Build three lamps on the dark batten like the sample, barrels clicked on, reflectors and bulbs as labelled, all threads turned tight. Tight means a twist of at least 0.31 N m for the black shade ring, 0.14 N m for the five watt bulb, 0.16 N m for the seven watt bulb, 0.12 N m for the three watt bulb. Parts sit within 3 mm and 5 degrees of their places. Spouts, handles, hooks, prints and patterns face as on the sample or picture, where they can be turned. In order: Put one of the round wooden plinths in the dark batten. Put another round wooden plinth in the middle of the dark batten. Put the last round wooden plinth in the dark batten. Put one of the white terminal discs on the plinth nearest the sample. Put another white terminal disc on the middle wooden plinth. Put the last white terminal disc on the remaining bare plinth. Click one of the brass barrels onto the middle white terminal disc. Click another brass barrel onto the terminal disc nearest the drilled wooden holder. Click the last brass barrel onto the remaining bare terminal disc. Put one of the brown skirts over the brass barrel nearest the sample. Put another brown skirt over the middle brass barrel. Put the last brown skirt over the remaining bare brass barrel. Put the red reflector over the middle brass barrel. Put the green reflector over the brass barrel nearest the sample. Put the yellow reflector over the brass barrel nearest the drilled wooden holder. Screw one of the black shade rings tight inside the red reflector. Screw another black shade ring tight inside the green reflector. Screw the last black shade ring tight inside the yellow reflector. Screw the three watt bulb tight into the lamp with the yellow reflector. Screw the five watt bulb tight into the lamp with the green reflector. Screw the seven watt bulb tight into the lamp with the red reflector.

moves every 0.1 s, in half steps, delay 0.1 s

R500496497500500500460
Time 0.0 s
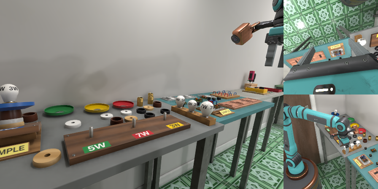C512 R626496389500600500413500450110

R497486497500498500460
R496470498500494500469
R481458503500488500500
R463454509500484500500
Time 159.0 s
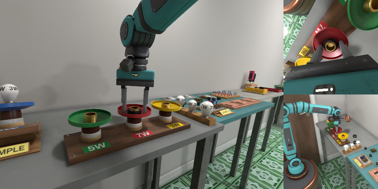C512 R496538361500600500402500482054

R501498499500368500500
R501498499499368501500
R501498499499366501500
R501498499499366501500
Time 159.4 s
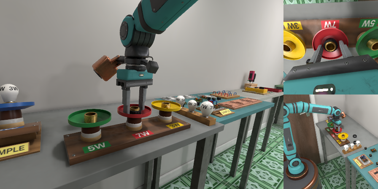C512 R496538361500600500445500417054

R501498499500366500500
R501498499500368500500
R501498499500368500500
R501496499499368501500
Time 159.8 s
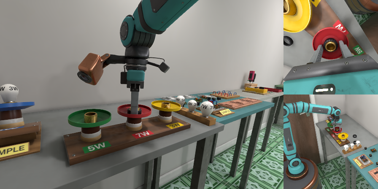C512 R496538361500600500523500403054

R501498499500366500500
R501498499500366500500
R501498499500366500500
R501498499500366500500
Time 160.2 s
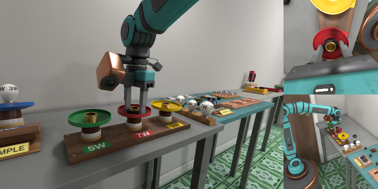C512 R496538361500600500581501442054

R501498499500368500500
R501498499500382500500
R501498499501414499500
R500498500501450499483
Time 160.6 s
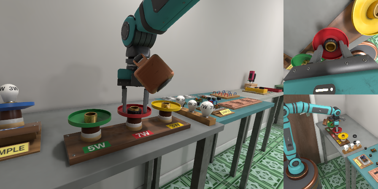C512 R496538361499600500597501525054

R501498499501478499500
hold
hold
hold
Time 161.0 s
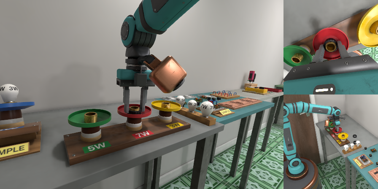C512 R496538361499600500592500540043

R501496499500502500493
R501496499500500500504
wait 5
R501496499500546500500
R501498499499592499500
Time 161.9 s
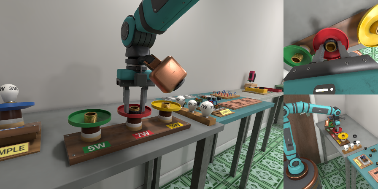C512 R496538361499600500594500535043

R501498499499626499500
R501498499499632499500
R501498499500634500500
R501498499500468500490
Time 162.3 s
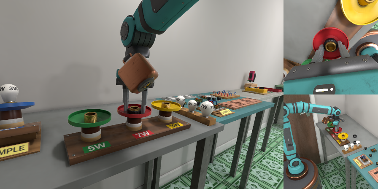C512 R496538361500600500592499461045

hold
R501498499500396500500
hold
hold
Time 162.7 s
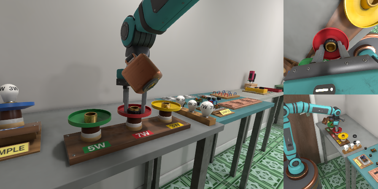C512 R496538361500600500600500494043

R501498499500532500504
R501498499500566500500
R501498499500574500500
R500498497500556500500
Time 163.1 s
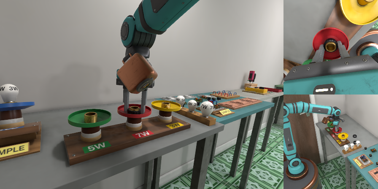C512 R496538361500600500595500468044

R500498497500532500500
hold
hold
R501498499500508500500
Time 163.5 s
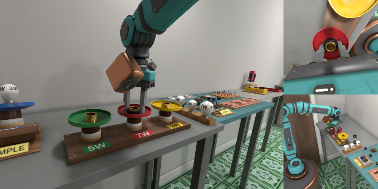C512 R496538361500600500591500458043

hold
hold
R501498499500508500515
hold
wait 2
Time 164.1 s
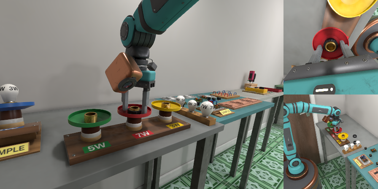C512 R496538361500600500590500456058

R500494500
R500482500
R501464501
R504442507500508500500
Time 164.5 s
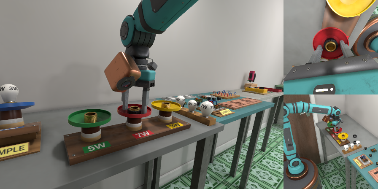C512 R496537361500600500589500455058

R506430519500516500500
R508444544500524500500
R512472570500528500500
R515506594500530500500
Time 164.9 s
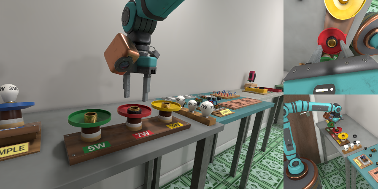C512 R497526366500600500584500446058

R519526607500532500500
R520536611501534501500
R521538613503536500500
R520538614503536500500
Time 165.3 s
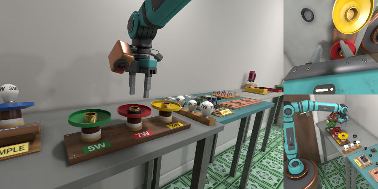C512 R500531384500600499572500430058

R519540613501536499500
R516546604500534500500
R515548589500530500500
R511550560503524500500
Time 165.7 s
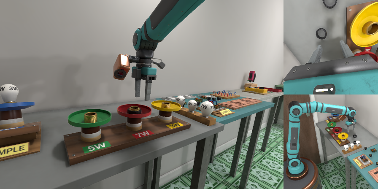C512 R503539404500600499555500417058

R507544531503516500500
R502528511
hold
hold
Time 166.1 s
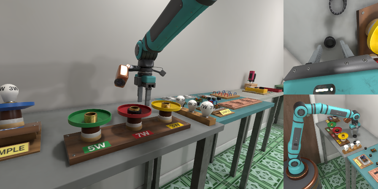C512 R504546410500600500547500412058

R500498497500500500500
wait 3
R499498496
hold
hold
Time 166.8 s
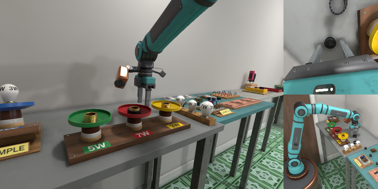C512 R504546410500600500547500412058

hold
R494508500500498500500
R492518500500496500500
R490530501499494499500
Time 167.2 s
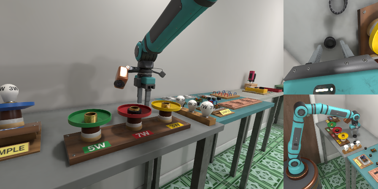C512 R503548410500600500548500412058

R493530501
R496526501
R499520499
hold
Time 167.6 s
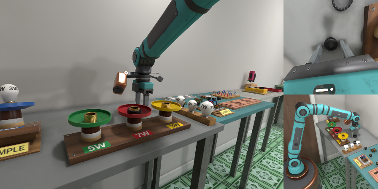C512 R502553411500600499550499413058

R500504497501500501479
hold
hold
hold
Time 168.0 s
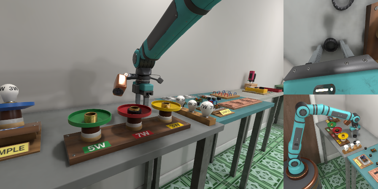C512 R502554410500600500550500413058

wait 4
R501498499500500500504
hold
hold
R500494500
R499490499
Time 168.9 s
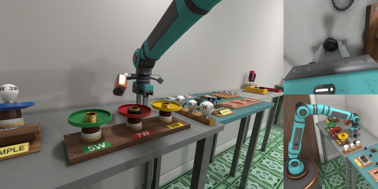C512 R502554410500600500550500413044

R500476497500492500500
R499458493501484499500
R493432480501468499500
R481414461500452500500
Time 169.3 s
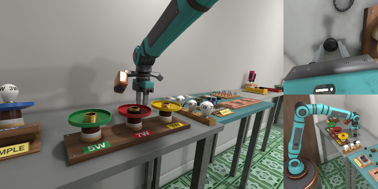C512 R502548410500600500557500418044

R465418432500440500500
R455434409499436499500
R446452393499434499500
R445462388499434499500
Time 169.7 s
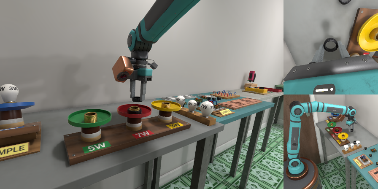C512 R495535396501600500583500445044

R443466387499432501500
R445468385499434501500
R443466384499434501500
R442466385499434501500
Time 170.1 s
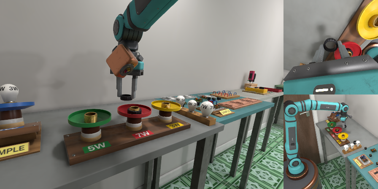C512 R485530376500600500598500483044

R442466385500432500500
R443466387499432499500
R445468388499434499500
R449472393497438500500
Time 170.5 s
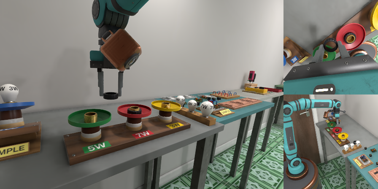C512 R475524356501600501597499524044

R456494410499444501500
R469516431499452501500
R482538459499464501500
R493544480499474501500
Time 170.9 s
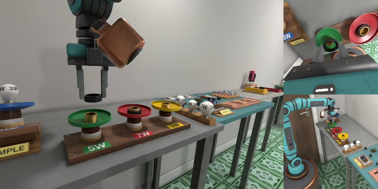C512 R468525344501600500586499550044

R497532494500484500500
hold
R501502499500498500500
hold
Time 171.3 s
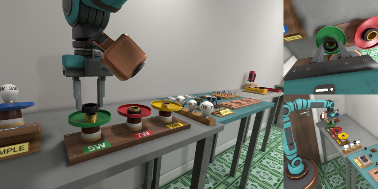C512 R468530342501600500581499558044

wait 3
R503496500
hold
hold
R503498500
hold
